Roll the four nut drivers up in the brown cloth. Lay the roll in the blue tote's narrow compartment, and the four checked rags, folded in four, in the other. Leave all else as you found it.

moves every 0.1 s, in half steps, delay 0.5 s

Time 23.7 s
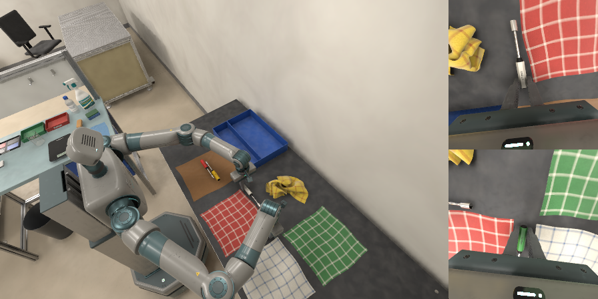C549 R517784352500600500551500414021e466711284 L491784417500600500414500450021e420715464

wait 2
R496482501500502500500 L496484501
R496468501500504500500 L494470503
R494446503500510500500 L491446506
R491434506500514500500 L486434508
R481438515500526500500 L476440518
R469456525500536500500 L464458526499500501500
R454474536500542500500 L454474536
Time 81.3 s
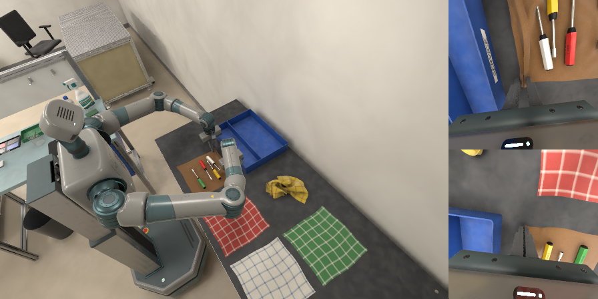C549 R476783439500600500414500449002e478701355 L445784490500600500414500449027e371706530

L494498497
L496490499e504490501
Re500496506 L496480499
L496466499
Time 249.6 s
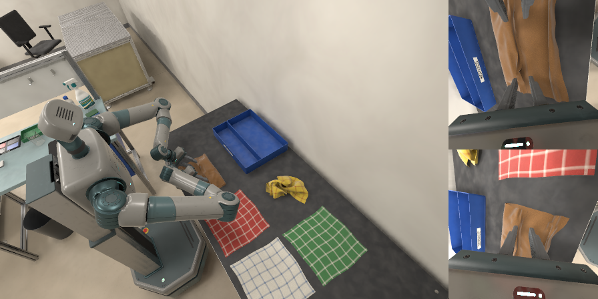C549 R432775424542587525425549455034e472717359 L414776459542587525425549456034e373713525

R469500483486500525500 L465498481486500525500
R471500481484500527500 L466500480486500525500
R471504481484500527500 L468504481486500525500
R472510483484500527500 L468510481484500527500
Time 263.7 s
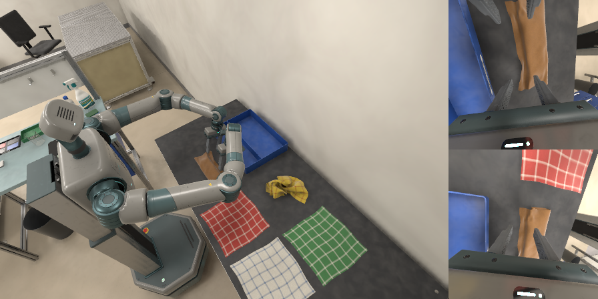C549 R463768444477596486417474451071e476698368 L444769476477596487417473451071e384696523

R459516478507500485506 L461516474507500485506
R469518483506500489500 L468518481506500489500
R476516487504500493500 L476516487504500493500
R486510491
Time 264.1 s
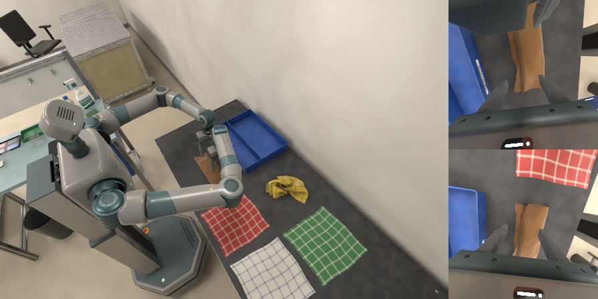C549 R456767442490599494414488450098e478697362 L439767470490599494415488449098e379695528

L493504496501500499500
hold
hold
hold
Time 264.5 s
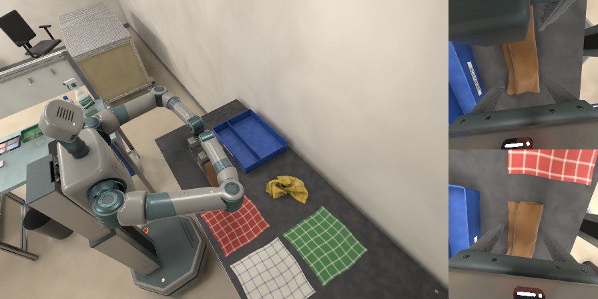C549 R449769439499600499414499449105e478699359 L433769466499600499414499449105e376697529

R496510496500500500497 L494510497500500500497e500500500
R493520493 L492522497
R492532491500500500497 L492532497500500500497
R493534493501500499497 L492534497
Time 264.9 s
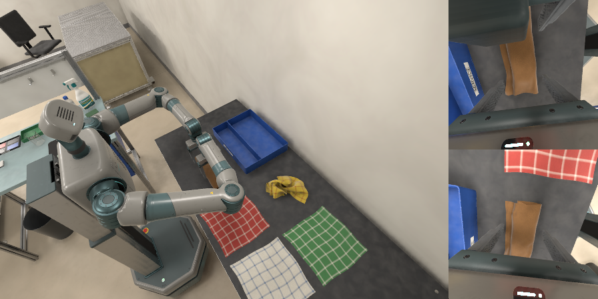C549 R448770438500600500414500449105e478700359 L432770466500600500414500449105e376698529

R494534494500500500497 L493532499500500500497
R496530496500500500497 L494530497
R497528497500500500497 L496528499500500500497
R496528499500500500497 L497528497
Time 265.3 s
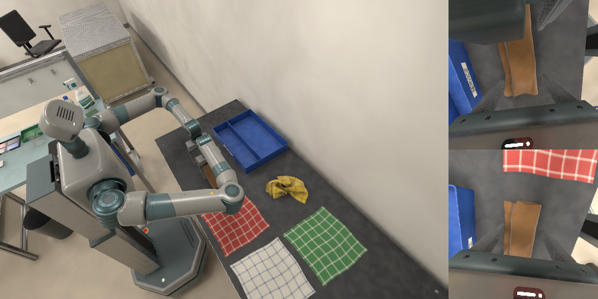C549 R448773437500600500414500449101e478701358 L431773465500600500414500449099e375699529

R497524500 L499522499
R499518501 L499518499
R500512500 L499514499
R499512499 L499512499
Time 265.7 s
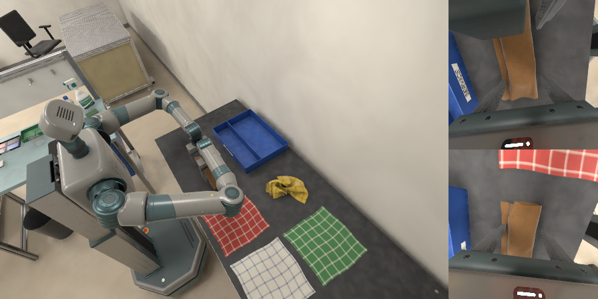C549 R447779437500600500414500449095e477705358 L430779465500600500414500449093e374702529

L499508499
hold
hold
R499498499501500499497 L497498500500500500497
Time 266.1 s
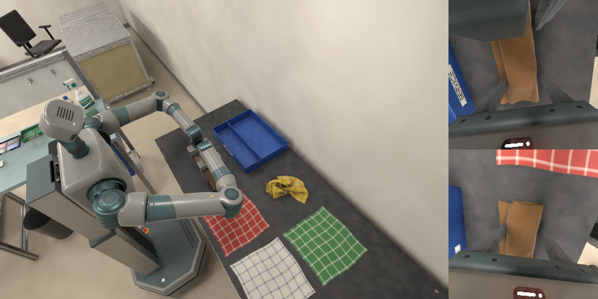C549 R447783437500600500414500449093e476707358 L430783465500600500414500449093e374704528

hold
L499498499500500500497
R499498499500500500497 L499498499
L499498499500500500497
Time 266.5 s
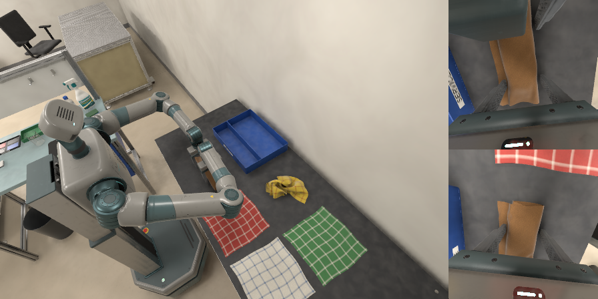C549 R447784437500600500414500449093e476708358 L430784465500600500414500449093e374705528

R499498499500500500497
hold
R499498499500500500497 L499498499500500500497
hold
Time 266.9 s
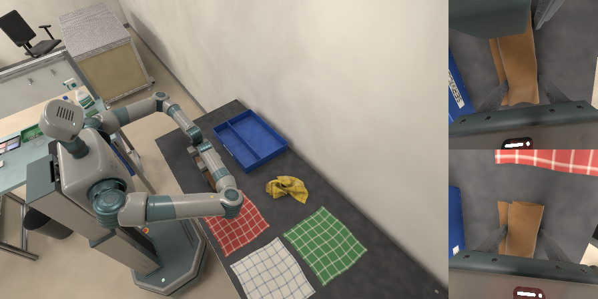C549 R447784437500600500414500449087e476708357 L430784465500600500414500449087e374705528

R499500499500500500497 L499498499501500499497
hold
R499498499500500500497 L499498499500500500497
R499498499
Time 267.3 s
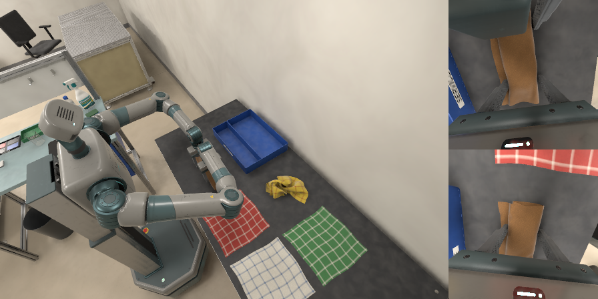C549 R447784437500600500414500449081e476708357 L430784465500600500414500449081e374705528

R499498499500500500497 L499498499500500500497
hold
R497498500500500500497 L497498500500500500497
hold
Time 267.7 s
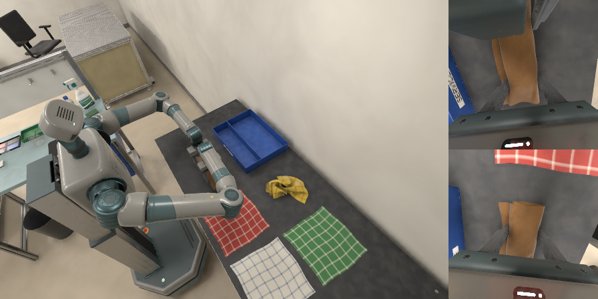C549 R447784437500600500414500449076e476708357 L430784465500600500414500449075e374705528

hold
hold
R499498499500500500497 L499498499500500500497
hold
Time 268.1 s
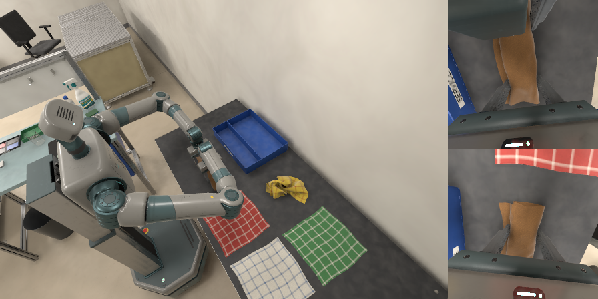C549 R447784437500600500414500449070e476708357 L430784465500600500414500449069e374705528

R499498499500500500497 L499500499500500500497
hold
hold
L499498499
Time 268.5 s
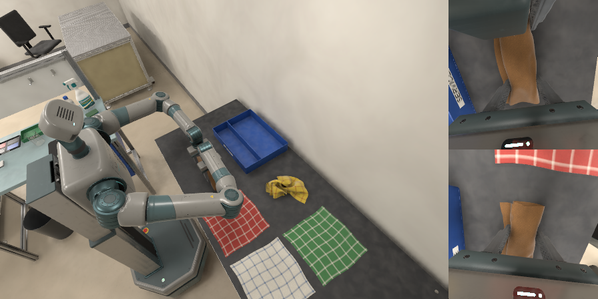C549 R447784437500600500414500449067e476708357 L430784465500600500414500449066e374705528

R499500499500500500497 L499498499500500500497
hold
R499500499500500500497 L499498499500500500497
R499498499
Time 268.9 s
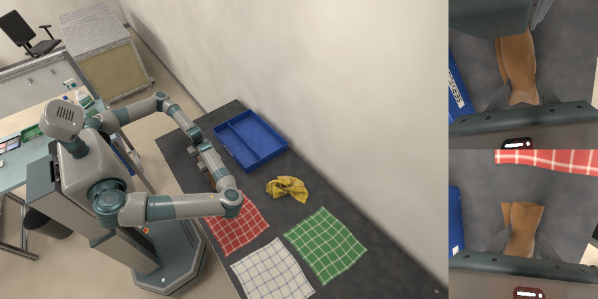C549 R447784437500600500414500449064e476708357 L430784465500600500414500449063e374705528

R499498499500500500497 L499498499501502499497
hold
L497498497500502500497
hold
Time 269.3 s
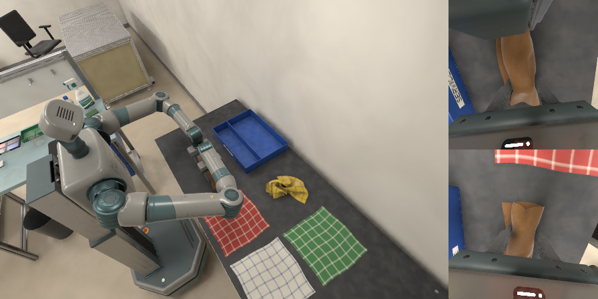C549 R447784437500600500414500449060e476708357 L430784465500600500414500449058e374705528

hold
hold
R500500500500500500497 L497498500501500499497
hold
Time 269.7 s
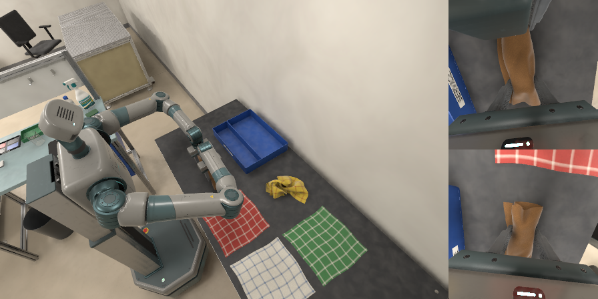C549 R447784437500600500414500449059e476708357 L430784465500600500414500449056e374705528

R500498500500500500497
R499498499
hold
hold
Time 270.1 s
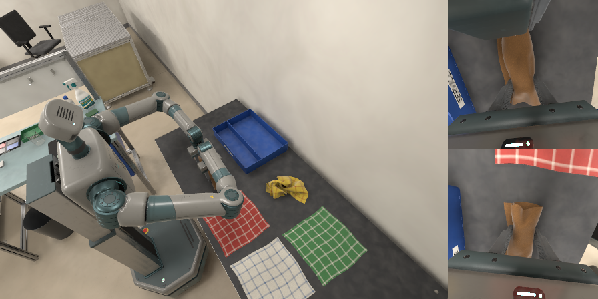C549 R447784437500600500414500449056e476708357 L430784465500600500414500449053e374705528

hold
hold
R499494499 L499494499
R500488500 L499488499
R500478500 L499478499
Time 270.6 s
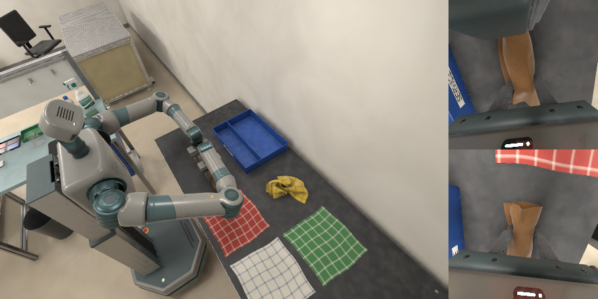C549 R447784437500600500414500449055e476708358 L430784465500600500414500448053e374705528

R500470500 L499470499
R500466500 L499466499
R501462501500502500497 L500464500
R504454504 L504456504500502500497
R508444509501500499497 L508444509
R513440513 L513438513499502501497
